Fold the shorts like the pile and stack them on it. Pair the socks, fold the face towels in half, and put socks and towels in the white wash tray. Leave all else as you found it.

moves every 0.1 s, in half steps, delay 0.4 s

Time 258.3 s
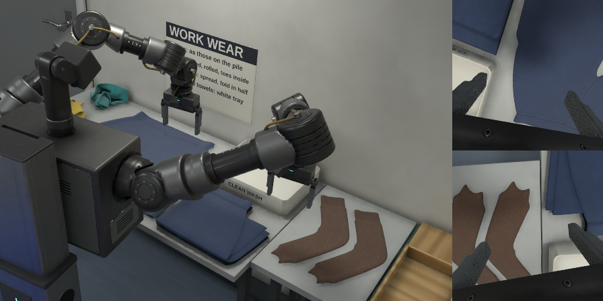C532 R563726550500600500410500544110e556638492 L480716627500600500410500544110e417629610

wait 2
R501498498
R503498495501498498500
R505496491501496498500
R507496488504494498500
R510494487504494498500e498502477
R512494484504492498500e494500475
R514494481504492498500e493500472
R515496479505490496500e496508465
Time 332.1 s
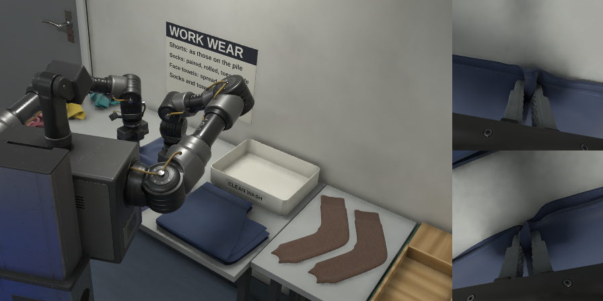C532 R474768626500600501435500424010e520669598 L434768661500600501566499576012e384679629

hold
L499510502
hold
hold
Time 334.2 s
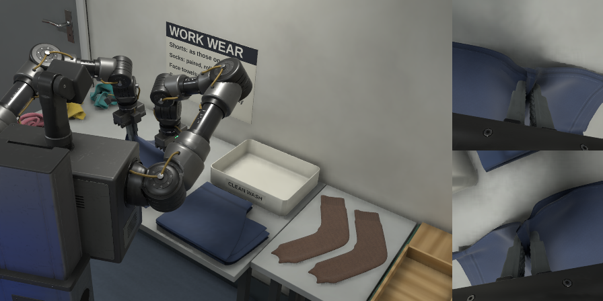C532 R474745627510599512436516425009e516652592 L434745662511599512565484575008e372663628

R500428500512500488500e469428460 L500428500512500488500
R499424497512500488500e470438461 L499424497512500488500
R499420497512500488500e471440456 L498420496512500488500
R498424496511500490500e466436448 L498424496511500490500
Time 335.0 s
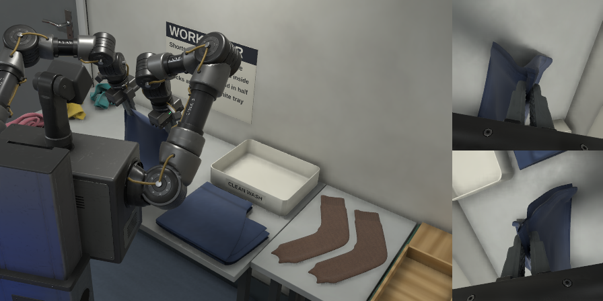C532 R474717626524593528439537429009e505628578 L434717661524593527561463570008e359648624

hold
R499496497
R499490497e500492500 L498490499e501490498
R500476500e500478500 L500476500e501476498
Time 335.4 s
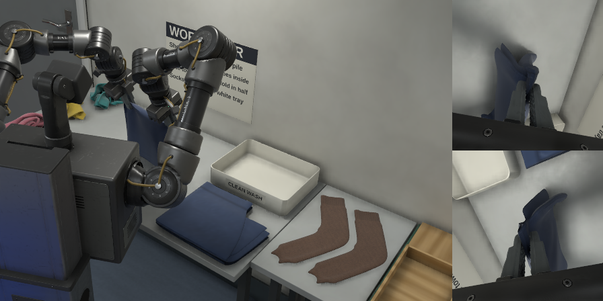C532 R474716626524593528440538430009e504625576 L434716661525593528561462570008e358646623

R500460500e500462500 L500460500e499460497
R501446498e500452496 L499446497e499452497
R499442497e499450494 L498442499e499448497
R499448497e499452497 L498446499e501452498
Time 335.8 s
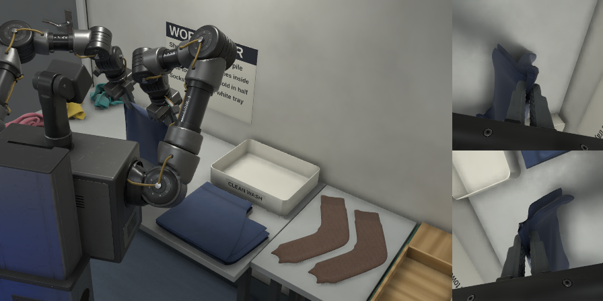C532 R474714626525593529440538430009e504623576 L434714661525593528561462570008e358644623

R500452500e498454499 L500452500e500454500
R500456500e499456502 L500456500e500456500
R500456500e500456500 L500456500e500456500
R500458500e499456502 L498458499e500458500
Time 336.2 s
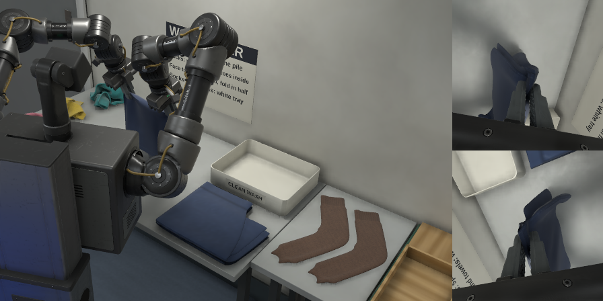C532 R474702626524593529440538430009e504614575 L434702661525593528561462570008e358635622

R500456500e500456500 L500456500e500456500
R500460500e500458504 L500462500e499460502
R498474499e500466507 L500474500e500468504
hold
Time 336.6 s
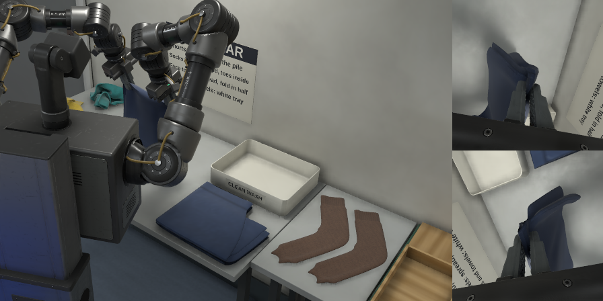C532 R474695626524593528440538430009e504605575 L434695661525593528561462570008e358626622

hold
hold
R501496498
R501496498
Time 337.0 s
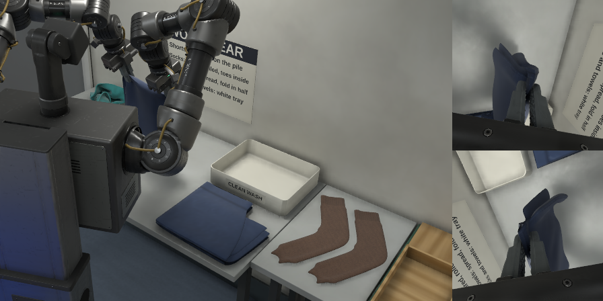C532 R474690626524593529440538430009e504599576 L434690661525593528561462570008e358620623

hold
hold
hold
hold
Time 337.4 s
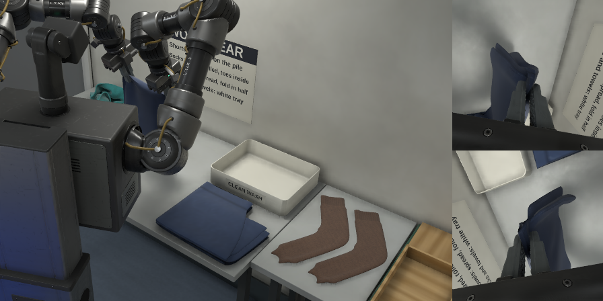C532 R474689626524593529440538430009e504599576 L434690661525593528561462570008e358620623

hold
hold
hold
hold
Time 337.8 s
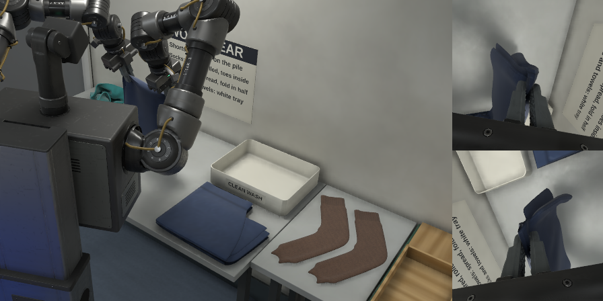C532 R474690626524593529440538430009e504599576 L434690661525593528561462570008e358620623

hold
B499500497
B495500488
B490500474
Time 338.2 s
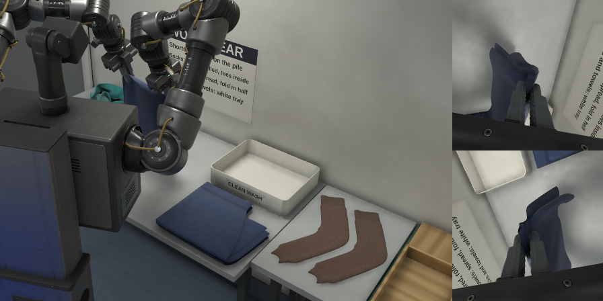C532 R474690626524593529440538430009e504599576 L434690661525593528561462570008e358620623

R503498495 L503496495 B486501461
B481501449
R504498493 L506496494 B477501440
R500498496500502500500 B474502432
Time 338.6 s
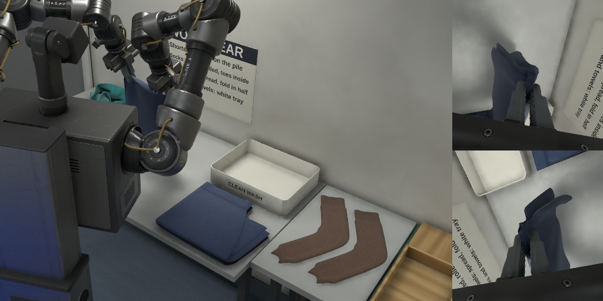C532 R477690623526593527437537432009e505599571 L438690659526593527563462568008e361620623

B472502424
R499496497 L499498497 B470502421
B469502420
B470502419
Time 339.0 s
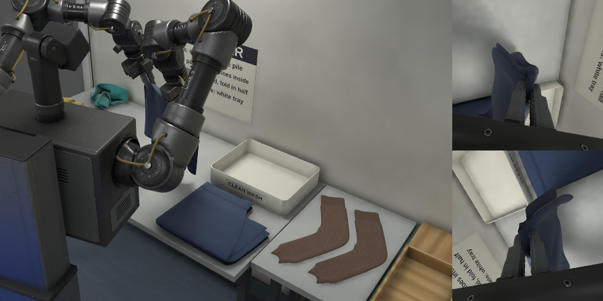C532 R494690597530593522425537445009e511599546 L463690640530593522575462555008e378620620

B471502422
B472502426
B474502434
B478501442
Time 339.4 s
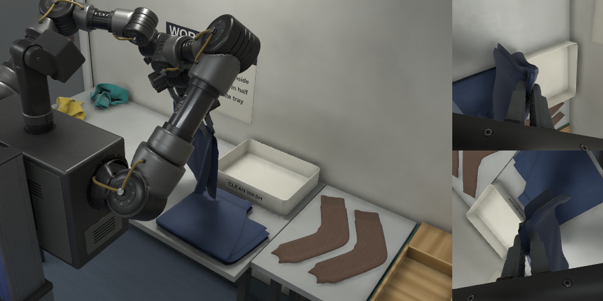C532 R508689564535593514414537464009e513599510 L488690613535593515585462536008e400620613

B482501453
R500500504 B487501465
L499500506 B491501477
R500500504
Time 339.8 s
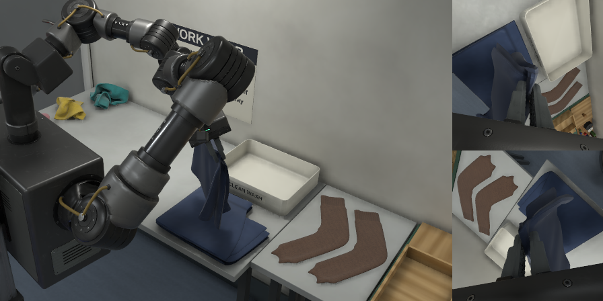C532 R513689535537593508409538480009e507599480 L501690587537593508590462520008e417620603

R498500503 L497500505
hold
hold
hold
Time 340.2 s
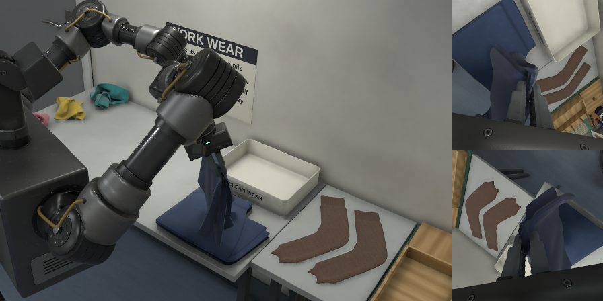C532 R513689526537593506408538486009e504599469 L505690579537593506591462515008e422620598

R499498497
hold
hold
L499498502
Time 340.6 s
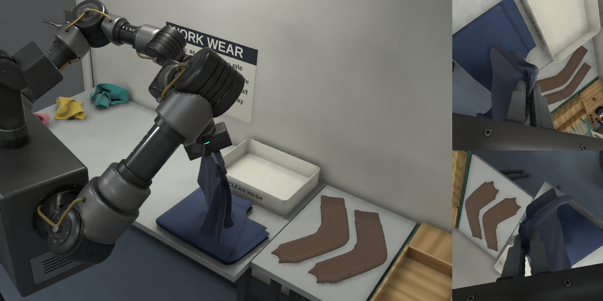C532 R513690527537593506408537485009e504599470 L504690580537593506591462515008e422620599

hold
hold
B500500500
R506500506500496500500 L500500504501496498500
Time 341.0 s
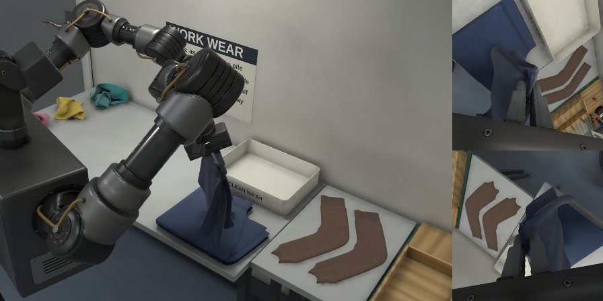C532 R513689527537593506408537485009e504599470 L504690580537593506591462515008e422620599

R519500523501488498500 L498500518501488498500
R532500539502482497500 L497500531502482497500
R539500547503478495500 L499500537503478495500
R541500548501478494500 L498502538503478495500
R540500550502478492500 L497500536501478494500
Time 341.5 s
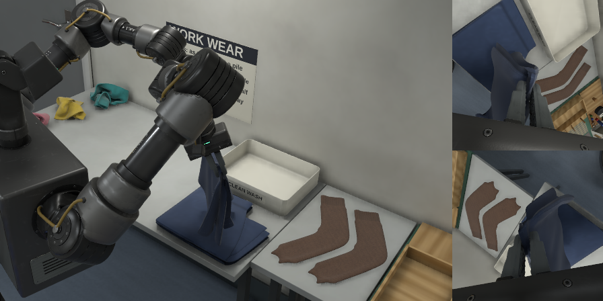C532 R514690529537593507409538482009e504600470 L504690581538592508591462518008e422620599

R540500550504478493500e507514516 L500500535501478494500
R539502552503476495500e508514514 L501500536503478495500
R539502552503476495500e509516515 L501502536502478497500
R539504555503476495500e510520518 L502502534502478497500
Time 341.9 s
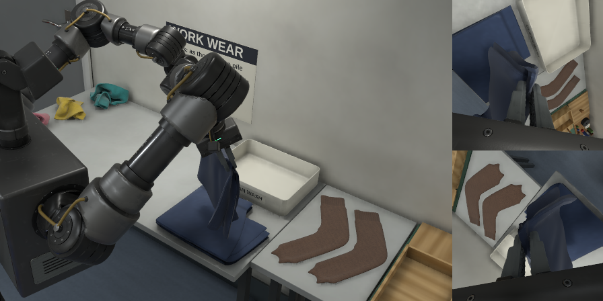C532 R521690537538592513413540471009e507603473 L504690587539591514586459529008e421621601

R539504555503476495500e510522518 L504504535503476495500
R538502556503476495500e508522521 L504504535503476495500
R538502556503478495500e508522521 L504504535503478495500
R539504559506478494500e509524524 L505504534503478495500e506492490
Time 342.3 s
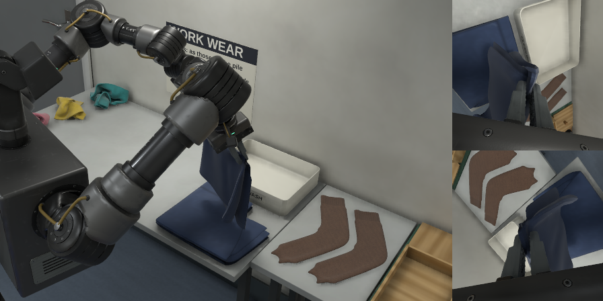C532 R529690548539590520420544459009e508606477 L504690594539590521580456541008e421622601

R539506559506478494500 L507506535503478495500e508488484
R539508562506476494500 L510504534506476494500
R538508564506476494500e519544526 L508506533506476494500
R538510564506476494500e518548528 L508510533506476494500
